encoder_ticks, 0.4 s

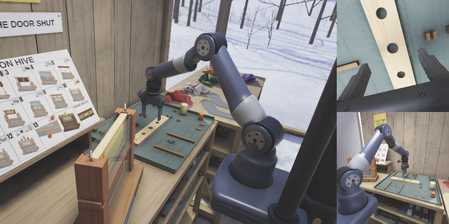R joints 17 52 65 0 63 -108, 588 -164 96, 0 1 -100, 100 0 0, 79. Torso joints 556. Base. Camera 80 783 639, 36 -83 -43, -89 -44 9
2246,2637,2792,2052,2765,822,79,556,0,0,2048

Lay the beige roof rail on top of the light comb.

2246,2649,2798,2050,2743,823,79,556,0,0,2048
